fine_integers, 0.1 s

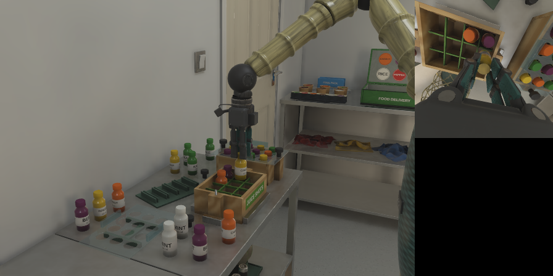R 627 -323 974, 0 0 -100, -14 -99 0, 23. Base. Camera 316 844 1399, 33 -90 -30, -94 -34 -1
62719,-32279,97381,-31290,2204,5,2310,0,0,0

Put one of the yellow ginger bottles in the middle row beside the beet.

62667,-32214,94033,-31212,2198,-19,1930,-4,1,0
